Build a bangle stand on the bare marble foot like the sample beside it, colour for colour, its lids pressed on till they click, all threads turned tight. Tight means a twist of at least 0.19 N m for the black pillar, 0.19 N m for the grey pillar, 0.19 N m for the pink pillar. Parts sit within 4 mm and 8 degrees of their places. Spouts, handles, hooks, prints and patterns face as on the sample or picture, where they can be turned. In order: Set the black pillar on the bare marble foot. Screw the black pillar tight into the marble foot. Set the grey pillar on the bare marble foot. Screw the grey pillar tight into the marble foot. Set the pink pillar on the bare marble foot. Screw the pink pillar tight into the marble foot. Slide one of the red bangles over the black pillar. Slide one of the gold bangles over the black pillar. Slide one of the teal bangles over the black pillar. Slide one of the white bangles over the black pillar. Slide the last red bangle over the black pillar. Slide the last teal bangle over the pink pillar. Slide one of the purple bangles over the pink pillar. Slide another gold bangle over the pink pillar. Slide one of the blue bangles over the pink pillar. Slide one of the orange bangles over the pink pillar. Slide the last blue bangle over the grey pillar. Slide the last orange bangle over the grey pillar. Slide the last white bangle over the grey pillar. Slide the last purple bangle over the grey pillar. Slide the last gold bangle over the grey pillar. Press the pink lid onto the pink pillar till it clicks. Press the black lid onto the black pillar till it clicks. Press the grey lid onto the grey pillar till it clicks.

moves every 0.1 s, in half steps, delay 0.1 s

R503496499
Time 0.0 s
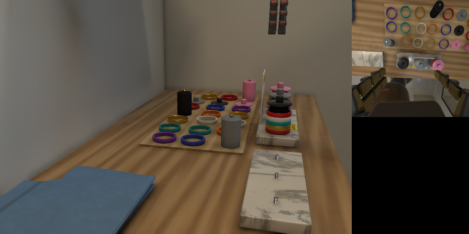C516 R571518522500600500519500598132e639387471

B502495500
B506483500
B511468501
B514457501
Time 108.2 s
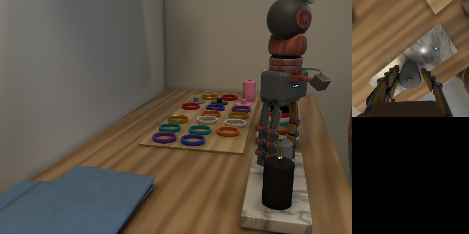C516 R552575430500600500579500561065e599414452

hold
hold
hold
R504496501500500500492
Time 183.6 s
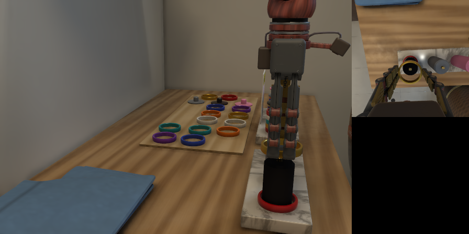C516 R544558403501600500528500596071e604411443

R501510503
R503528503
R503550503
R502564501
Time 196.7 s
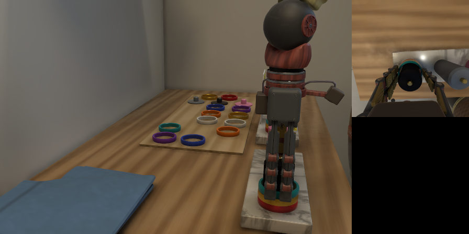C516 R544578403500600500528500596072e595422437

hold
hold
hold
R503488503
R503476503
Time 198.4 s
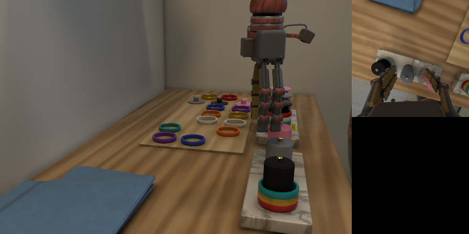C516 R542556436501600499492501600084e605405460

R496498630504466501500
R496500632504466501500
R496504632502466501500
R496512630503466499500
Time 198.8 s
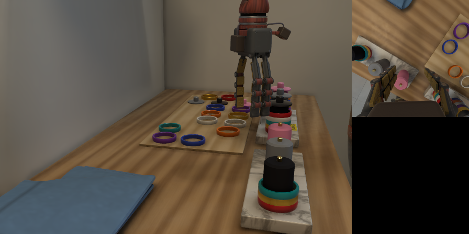C516 R541556464500600499467501594084e605403473

R499520629504466500500
R499526629504466501500
R501528629504466501500
R504528628502466501500
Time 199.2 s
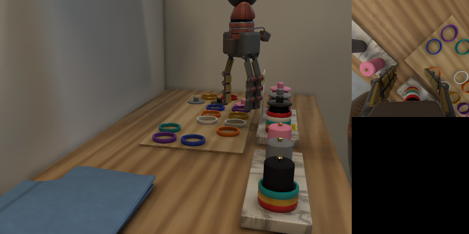C516 R541561495501600499441501581084e600407490

R506528627502464501500
R506528627504464501500
R512534623504466501500
R518544612504466501500
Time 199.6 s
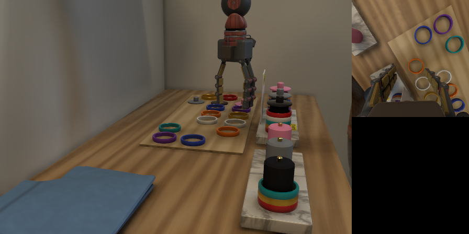C516 R542568521501600499422501562084e597412505

R524548593504468501500
R524546572504468501500
R520538549502472501500
R514526529502480501500
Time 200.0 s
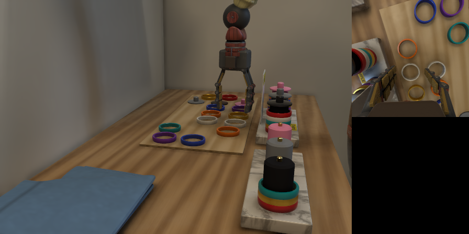C516 R546577538500600499410501544084e596418514

R508512514502488501500
hold
hold
hold
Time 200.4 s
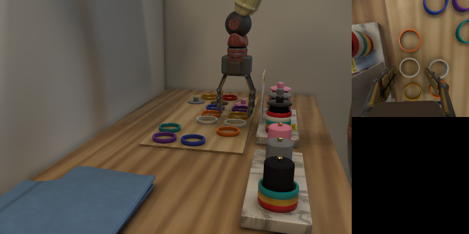C516 R548581543500600500406500535084e595421517

hold
hold
R501498496
hold
R501498496
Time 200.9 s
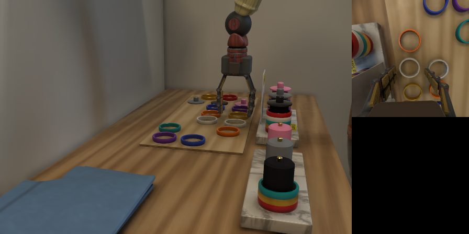C516 R548581543500600500406500535084e595421517

hold
hold
R503506499
R503514497
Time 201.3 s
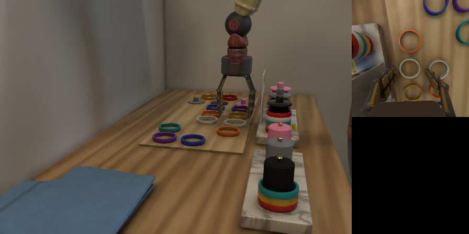C516 R548581542500600500406500535084e595421517

R504526495
R501532496
R503528497
R503516499
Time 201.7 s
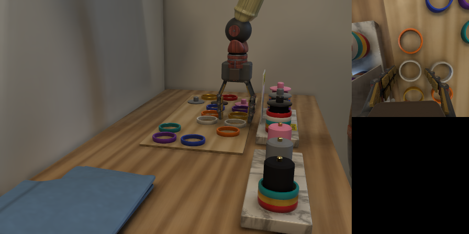C516 R548587542500600500406500535084e592425518

hold
R503498499
hold
hold
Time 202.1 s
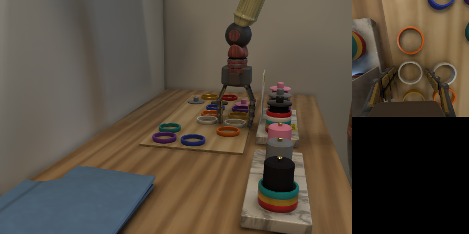C516 R548589542500600500406500535084e591426519

R503498499500500500480
hold
hold
hold
hold
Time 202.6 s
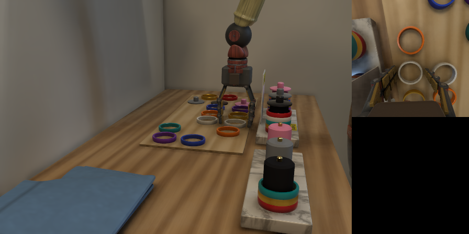C516 R548589542500600500406500535080e591427519

hold
hold
hold
hold
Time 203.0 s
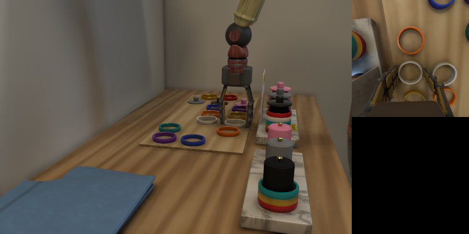C516 R548589542500600500406500535072e591427519

R501496498500500500490
R501488498
R500474500
R497452490502504501500
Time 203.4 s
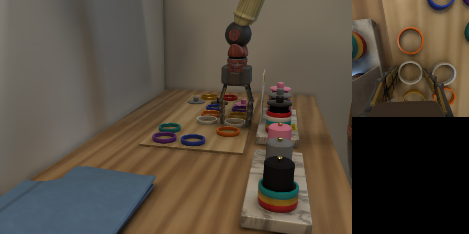C516 R548588542500600500406500535071e591426519

R489428474500510500500
R481416445500518500500
R474422413499526497500
R475438387499532497500
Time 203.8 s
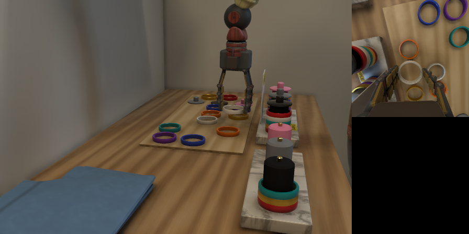C516 R545574534500600501410500544071e596417512

R482454375498536499500
R488462371497536501500
R495462369497538501500
R500462369497538501500
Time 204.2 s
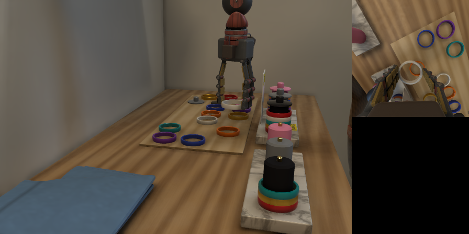C516 R541563504500600501428499569071e600407492

R502464370498538499500
R504468370496538499500
R504470370496538500500
R506478369496538500500
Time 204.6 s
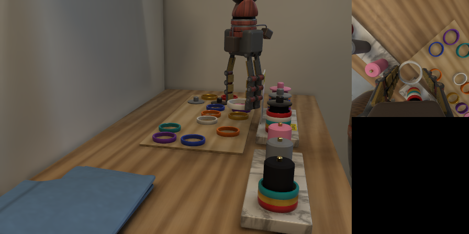C516 R541557480501600501447499585071e603404482

R507486367498538499500
R507494367498538499500
R508498365496536500500
R508498365496538500500
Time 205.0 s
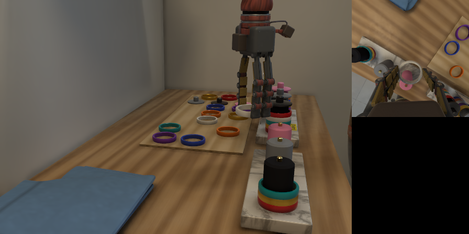C516 R542555448501600501476499597071e605404465

R509496366496538500500
R509498368498538499500
R511500373498538499500
R508504387496536500500
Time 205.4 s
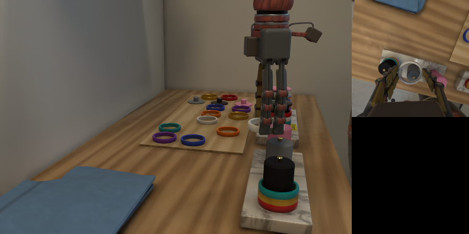C516 R543555423501600501500499600071e605406455

R508510409496534500500
R507512434497530501500
R504508457497524501500
R504504478498514499500
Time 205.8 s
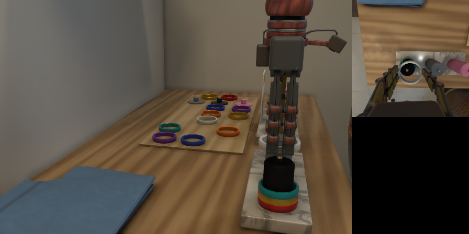C516 R544558404500600500526500597071e604410443

R502500494498506499500
hold
hold
R504498501
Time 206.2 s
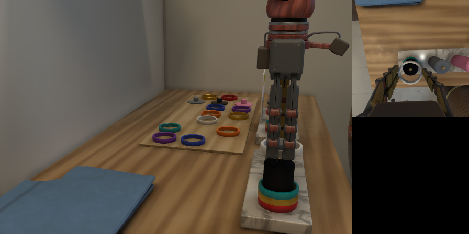C516 R544558403501600500528500596071e604411443

hold
hold
R503496503
hold
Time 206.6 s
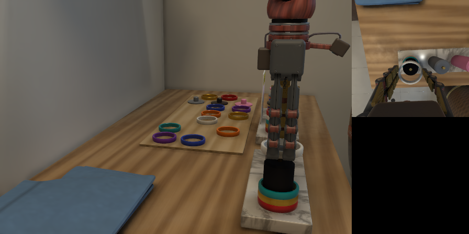C516 R544558403501600500528500596071e604411443

R503496503
hold
Re490498494
hold
hold
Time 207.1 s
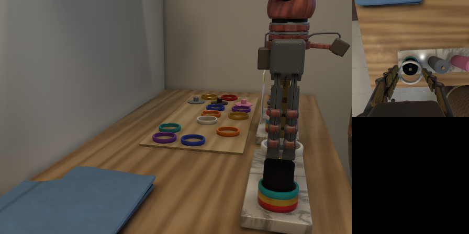C516 R544558403501600500528500596071e603411443

R503510503
R503528503
R501548503
R500556500
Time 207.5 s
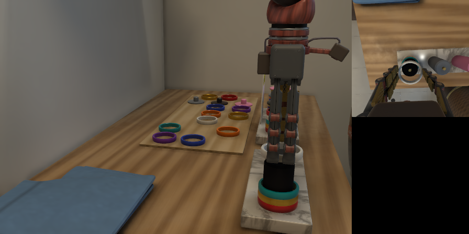C516 R544562403501600500528500596071e602412442

R502548501
R504534501
R503520503
R503514503
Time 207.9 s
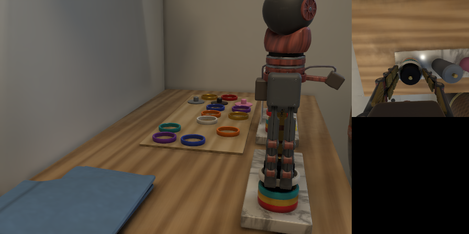C516 R544572403501600500528500596071e597419439

hold
hold
R502498501
hold
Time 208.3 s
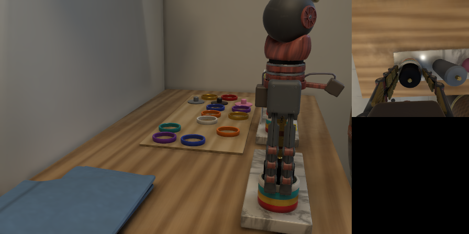C516 R544575403501600500528500596071e596420438

R502498501500500500513
hold
hold
hold
hold
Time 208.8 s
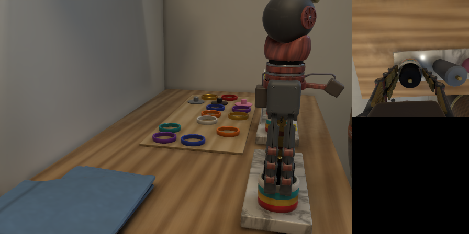C516 R544575403501600500528500596075e596420438

hold
R504492501
R504480501
R502464501
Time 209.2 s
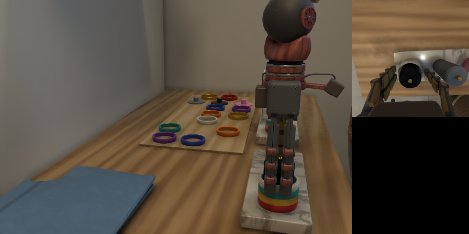C516 R544575403501600500528500596084e596420438

R501440503
R502424505
R502428518
R498446538
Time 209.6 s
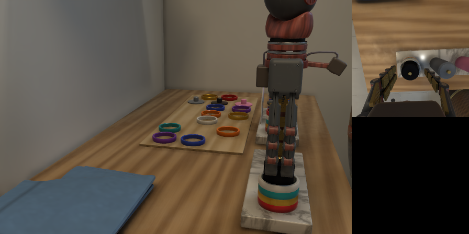C516 R544564404500600500528500596084e601413441

R491470572500502500500
R487486604500504500500
R487494626
R487496632502502501500
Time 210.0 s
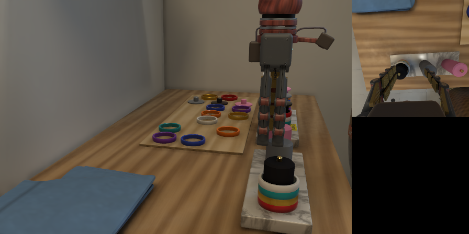C516 R542557418500600499529501596084e603407451

R491496634502504501500
R493498633
R491496632502502501500
R492498635502504501500
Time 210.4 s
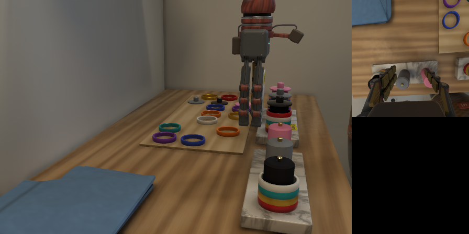C516 R539556446500600499531501595084e603405465

R494500635
R499506635503504499500
R499512633
R499514633504502500500
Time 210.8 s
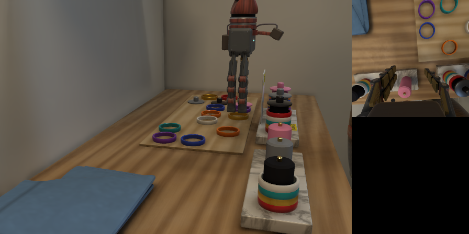C516 R538557478501600498534502594084e602405482

R501516634504504501500
R503516634
R506516633502502501500
R506514633503504499500
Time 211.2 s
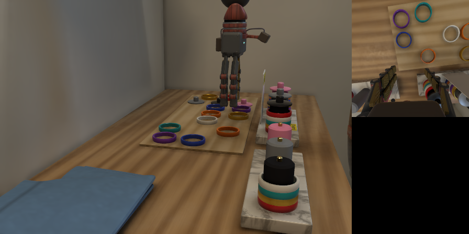C516 R538561502500600498536501593084e600407492

R508514634
R508516634504502501500
R512516634504504501500
R515516632
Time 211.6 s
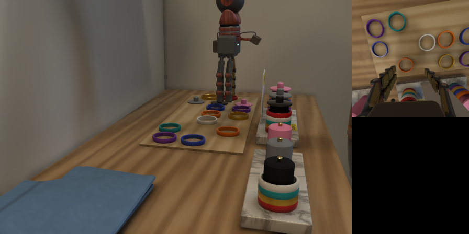C516 R540565534500600498538501593084e598412511

R515516632502504501500
R515516632
R515516632504502500500
R518514629504504500500
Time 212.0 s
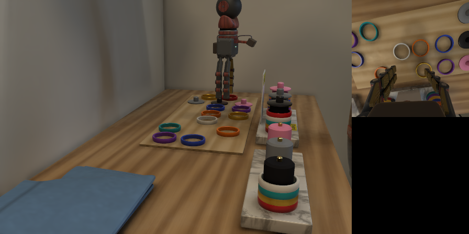C516 R543568559500600498540502592084e598418523

R521516628
R522514629502504501500
R522514629
R525516628
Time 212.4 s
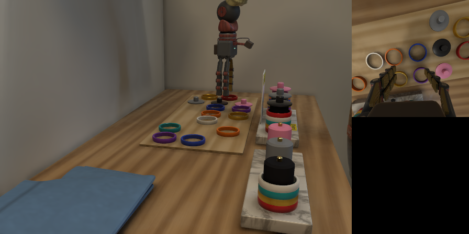C516 R547572587500600498542501591084e600426539

R525516628504502500500
R528514627504504500500
R527514622
R528516616502504501500
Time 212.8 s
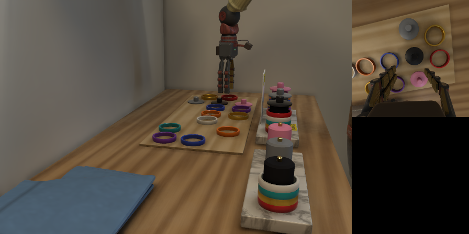C516 R552576615501600499544501590084e602437554

R524516598
R519514576
R513510548504502500500
R507506526
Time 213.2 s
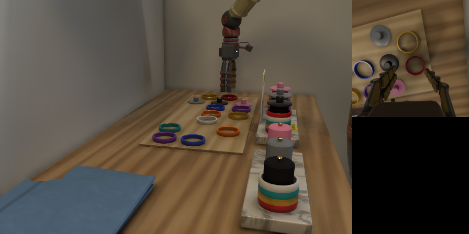C516 R558580637500600498546502589084e605450565

R505500510502502501500
hold
hold
R501498496
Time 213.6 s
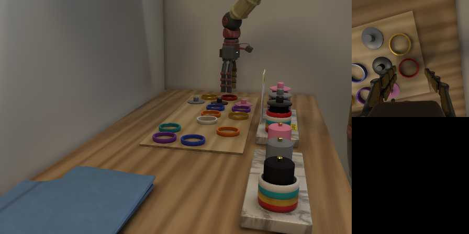C516 R559581641500600499547501588084e606453567

hold
hold
R500496496
R498494493
hold
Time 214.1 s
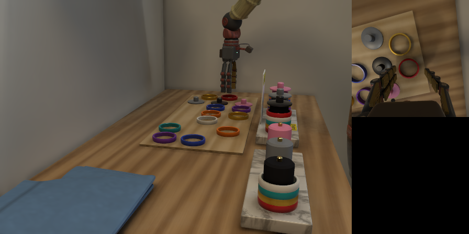C516 R558581641500600499547501588084e606453567

hold
hold
R501504496
R500514494
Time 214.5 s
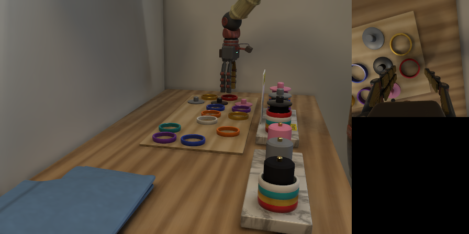C516 R558581640500600499547501588084e606452567

R500528494
R500532496
R501526496
R501514498
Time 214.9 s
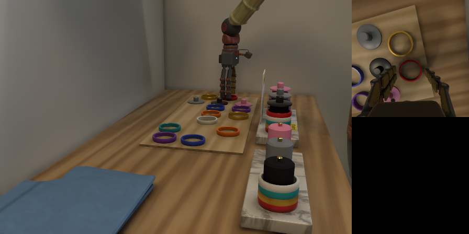C516 R558588639500600499547501588084e605456568

hold
hold
hold
hold
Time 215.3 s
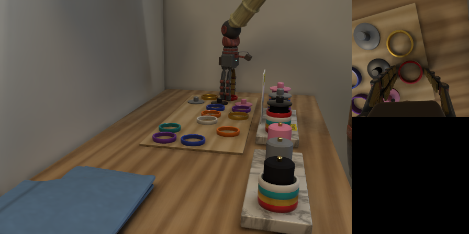C516 R558589639500600499547501588084e605458568

R501496498500500500480
hold
hold
hold
hold
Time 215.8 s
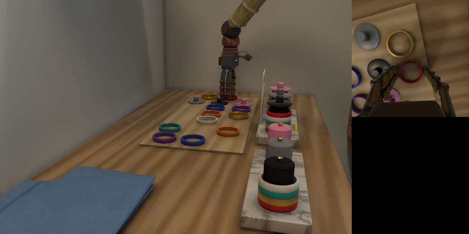C516 R558589640500600499547501588084e604458568

hold
hold
hold
hold
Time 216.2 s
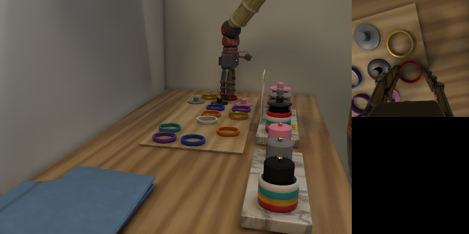C516 R558589640500600499547501588071e604458568

hold
R503494497500500500492
R503482497
R501466496
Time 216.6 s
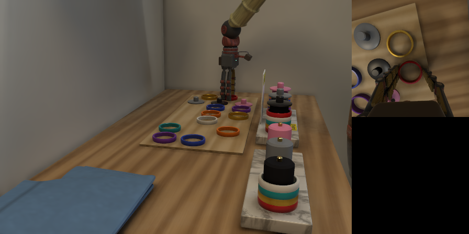C516 R558589639500600499547501588071e604458568

R500448494
R499442487500498500500
R496450466
R491468441500498500500
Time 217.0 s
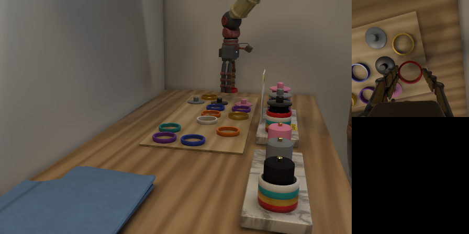C516 R557579638500600500546500589071e605451566

R484478410
R480478387500496500500
R479478374
R480478370498498499500
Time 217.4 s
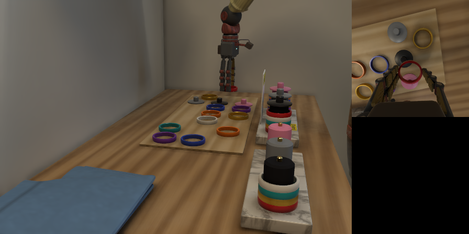C516 R553575618500600501544500590071e604438556

R479480372498496499500
R481480372
R482482371496498499500
R480480370498498499500
